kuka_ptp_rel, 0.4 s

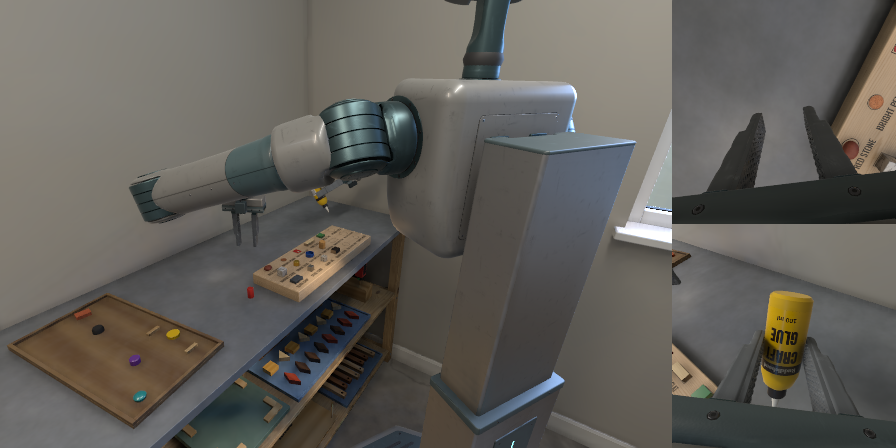R joints 62 18 -60 46 -64 57 -58, 823 -30 160, 20 85 -49, 89 -37 -27, 42. L joints 61 47 -71 96 69 -87 17, 627 317 98, 5 0 -100, -47 -88 -2, 44. Torso joints 862. Base. Camera -415 515 614, 82 -41 -40, -44 -90 2

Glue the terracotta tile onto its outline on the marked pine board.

R: PTP_REL {A1 0.01, A2 -0.03, A3 0.01, A4 -0.09, A5 0.02, A6 0.04, A7 -0.05}
R: GRIP(38.2)
L: PTP_REL {A1 -2.86, A2 8.73, A3 2.52, A4 -0.94, A5 1.57, A6 3.70, A7 0.71}
